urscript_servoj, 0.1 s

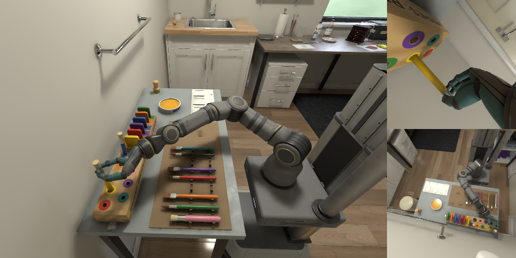R joints 45 75 91 87 -35 4 -133, 683 164 153, 99 15 0, -15 99 -5, 10, tips 13 27 104, 19 51 105, 5 50 105. Torso joints 328. Base. Camera 424 461 577, 1 -75 -66, -100 -2 1
servoj([0.7834, 1.3150, 1.5881, 1.5223, -0.6077, 0.0712, -2.3187])
rq_move(222)
set_thumb([0.013, 0.027, 0.104])
set_index([0.019, 0.051, 0.105])
set_middle([0.005, 0.050, 0.105])
set_torso([0.328])
set_base([0.000, 0.000, 0.0000])

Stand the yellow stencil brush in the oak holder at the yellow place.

servoj([0.7902, 1.3771, 1.5759, 1.5483, -0.6398, 0.0467, -2.3484])
rq_move(255)
set_thumb([0.014, 0.040, 0.099])
set_index([0.019, 0.044, 0.103])
set_middle([0.005, 0.044, 0.103])
